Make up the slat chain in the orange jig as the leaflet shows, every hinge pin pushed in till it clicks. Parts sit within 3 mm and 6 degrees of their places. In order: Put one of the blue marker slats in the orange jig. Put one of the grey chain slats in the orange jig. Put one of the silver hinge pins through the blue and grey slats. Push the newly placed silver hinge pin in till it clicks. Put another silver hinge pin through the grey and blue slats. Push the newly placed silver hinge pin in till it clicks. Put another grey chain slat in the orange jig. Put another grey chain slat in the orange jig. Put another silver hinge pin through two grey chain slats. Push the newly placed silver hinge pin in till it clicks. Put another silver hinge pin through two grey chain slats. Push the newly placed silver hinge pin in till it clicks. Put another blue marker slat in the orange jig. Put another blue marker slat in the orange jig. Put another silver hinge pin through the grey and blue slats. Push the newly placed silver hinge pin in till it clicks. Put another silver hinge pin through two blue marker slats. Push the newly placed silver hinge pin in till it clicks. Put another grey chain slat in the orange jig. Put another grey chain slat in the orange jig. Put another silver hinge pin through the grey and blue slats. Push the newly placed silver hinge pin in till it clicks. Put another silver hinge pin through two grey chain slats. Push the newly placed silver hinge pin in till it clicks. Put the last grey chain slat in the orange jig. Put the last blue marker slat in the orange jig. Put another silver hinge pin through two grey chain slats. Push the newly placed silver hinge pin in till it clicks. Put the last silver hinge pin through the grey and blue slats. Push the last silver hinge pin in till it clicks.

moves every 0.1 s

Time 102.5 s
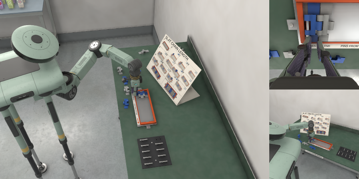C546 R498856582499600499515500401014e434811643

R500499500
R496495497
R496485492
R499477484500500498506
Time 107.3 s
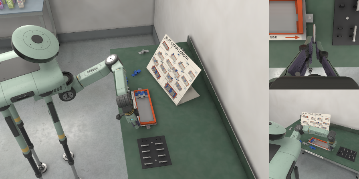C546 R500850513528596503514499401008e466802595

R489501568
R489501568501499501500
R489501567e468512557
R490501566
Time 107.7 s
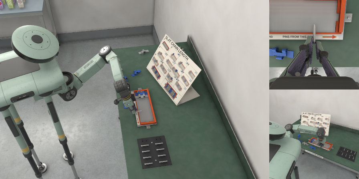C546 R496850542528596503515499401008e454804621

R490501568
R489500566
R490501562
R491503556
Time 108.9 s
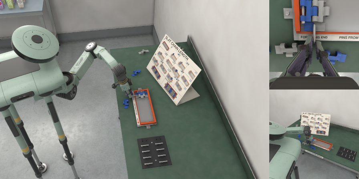C546 R490857578527596504516499401008e425818650

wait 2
R501500499
R503500499
R504499499
R505499500
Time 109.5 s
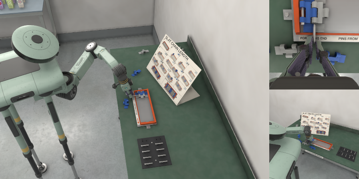C546 R491857578527596504516499401008e426818649

R505500501
R505501501
R505500500
R505500500
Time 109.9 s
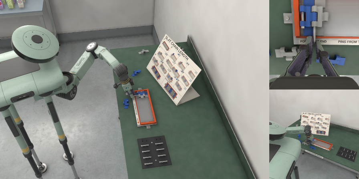C546 R493857578527596504516499401008e427818649

R506500501
R506500501
R505500501
R505500501
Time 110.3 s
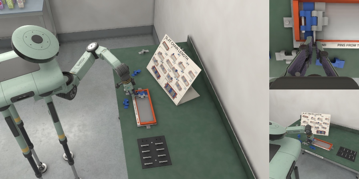C546 R496857579527596504516499401008e428818648

R505500501
R503500501
hold
hold
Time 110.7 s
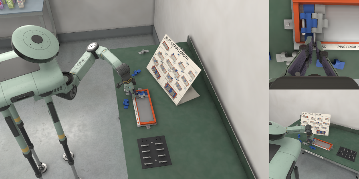C546 R496857579527596504515499401008e429818648

R501500500500500499510
R501500500500500499506
hold
hold
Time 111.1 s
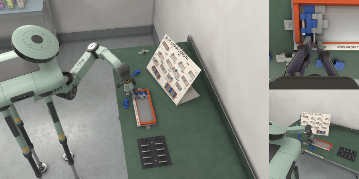C546 R497857579528596504515499401014e428818648

R494500499500500504500
R484500498499501512500
R484499494497501517500
R495498489497501519500e518486486
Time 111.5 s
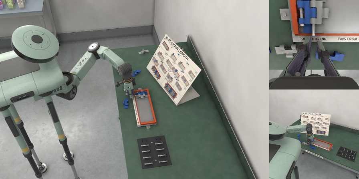C546 R492857577510600501515499401014e431817647

R505499490498500515500e518482484
R509499496e511491490
R511500501e506498495
R515500502
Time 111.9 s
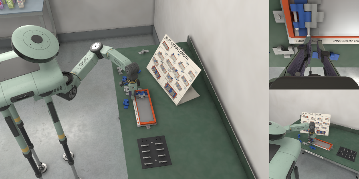C546 R495857575499600500515500401014e436813642

R516500502
R515500503500500499500
R512501503
R507501502
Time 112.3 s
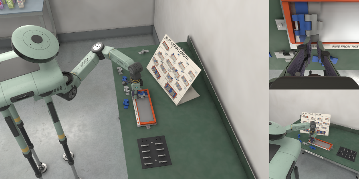C546 R499857576498600500515500401014e439813640

hold
hold
R500498500
R496494500
R493484506
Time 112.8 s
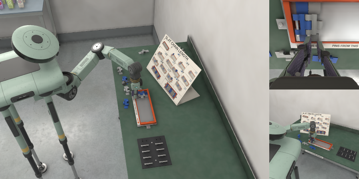C546 R498855576500600500515500401014e438812640

R492475516500500499540
R488479531500499500540
R483490545500499500540e462494520
R479498556500498500537e451492522
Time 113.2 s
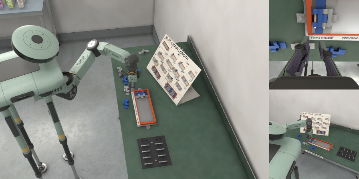C546 R493848588500600500516500401027e427809646

R478499560500498500500e449498521
R477500561500498501500e452505519
R477500561500498501500e450497513
R476500563501498500500e450495509
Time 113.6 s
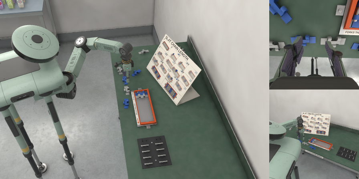C546 R484847614500600499519499402056e405809654

R477501562501498500500e456502507
R479504557500498500500
R481507552500498501500
R486511538
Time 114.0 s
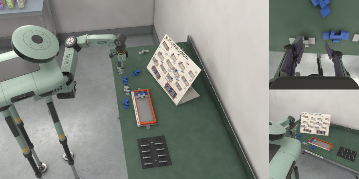C546 R475848637501600499521499402056e389812657

R492514523501499500500
R497510510
hold
hold
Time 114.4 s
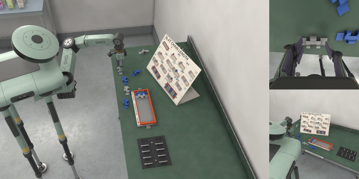C546 R472853645500600499522499403056e385815658

hold
hold
hold
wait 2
R499508501
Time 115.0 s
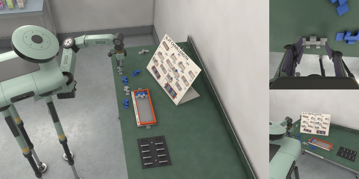C546 R472853645500600500522500403056e386815658

R499514501500500500495
R499515501
R499511500
R500506500
